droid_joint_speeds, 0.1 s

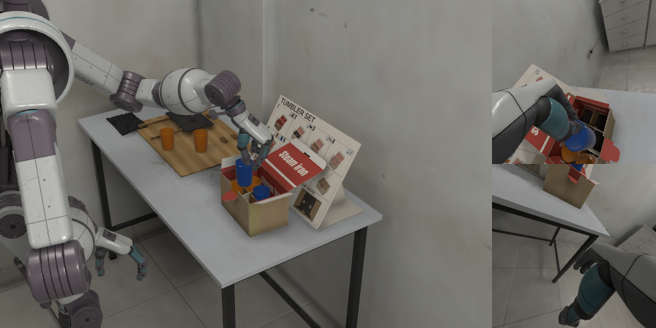R joints 3 53 -76 128 -31 -87 112, 171 -190 685, 0 1 -100, 91 -42 0, 97, tips 22 -1 153, 30 117 154, 6 117 154. L joints 54 12 -59 100 31 -83 28, 612 -169 936, -9 6 -99, -80 59 11, 0, tips 22 -48 152, 25 -66 154, 9 -56 79. Torso joints 555. Base. Camera -42 -1665 1926, 33 79 -52, 92 -40 -1

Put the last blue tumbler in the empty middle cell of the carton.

[0.00, 0.00, 0.00, 0.00, 0.00, 0.00, 0.00, 0.18, 0.000, 0.000, 0.000, 0.000, 0.000, 0.000, 0.000, 0.000, 0.000, 0.00, 0.00, 0.00, 0.00, 0.00, 0.00, 0.00, 1.00, 0.000, 0.000, 0.000, 0.000, 0.000, 0.000, 0.000, 0.000, 0.000, 0.000, 0.000, 0.000, 0.00]
